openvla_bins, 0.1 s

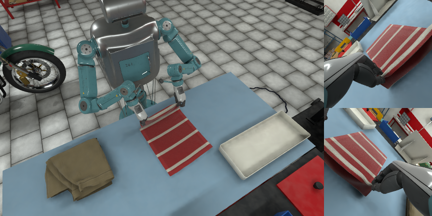R -112 74 1001, -4 52 85, 56 72 -41, 0, tips 15 39 125, 22 50 126, 5 51 125. L 101 -24 1087, -3 51 86, -46 -77 45, 0, tips 16 -36 125, 22 -51 126, 5 -52 125. Base. Camera 956, -2 -59 -81

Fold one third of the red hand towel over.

132 134 125 131 127 128 0 128 128 128 128 128 128 128 128 128 131 133 126 130 125 127 0 128 128 128 128 128 128 128 128 128 128 128 128
